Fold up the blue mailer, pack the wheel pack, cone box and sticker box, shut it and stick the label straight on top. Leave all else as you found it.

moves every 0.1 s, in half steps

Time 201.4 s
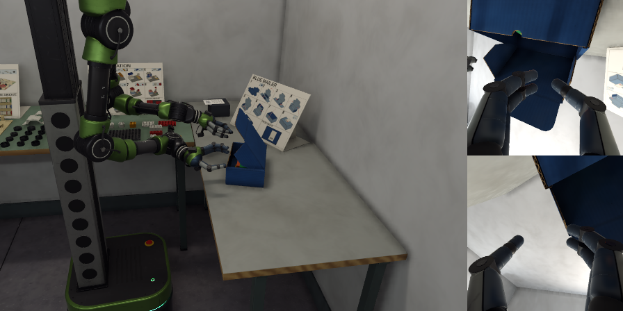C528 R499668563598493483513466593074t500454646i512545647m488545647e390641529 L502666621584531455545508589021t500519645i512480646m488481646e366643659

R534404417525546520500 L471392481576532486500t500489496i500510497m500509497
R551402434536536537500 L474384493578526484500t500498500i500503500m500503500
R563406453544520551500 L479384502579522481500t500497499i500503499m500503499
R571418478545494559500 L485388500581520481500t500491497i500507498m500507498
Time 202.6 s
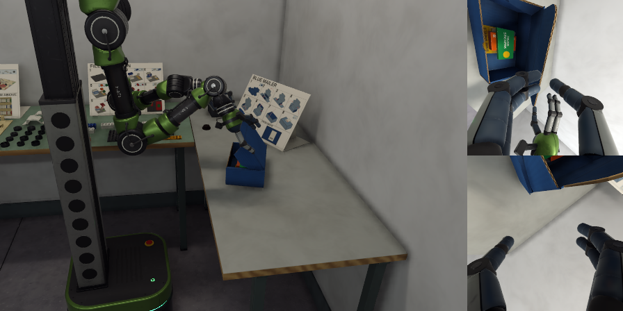C528 R527645561564570530509454588098t500442646i512557647m488557647e420643549 L506634600579560488561421502013t500516645i512485646m488486646e384644652

R534512547501416523500 L513514462520508501500
R532514547502414521500
R530516548501414519500
R530518548503414518500
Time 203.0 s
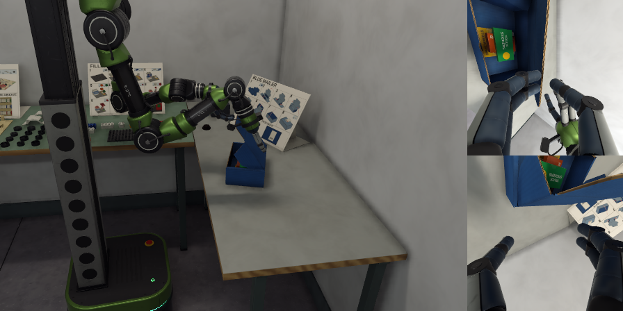C528 R532648568536576554476452584098t500442646i512557647m488557647e435640549 L508636595578562491561421493013t500516645i512485646m488486646e387644649

R530522548505414517500
R530524548509414518500
R528526549512416519500
R525528550516416519500
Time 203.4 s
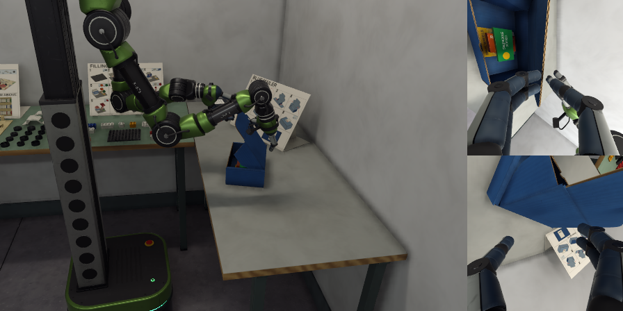C528 R537653578490575565440443557098t500442646i512557647m488557647e452633549 L508636596578562491561421493013t500516645i512485646m488486646e387644649

R523528551520420522500 L496498501
R518528549523426525500
R514526546523436532500
R505520535519454527500
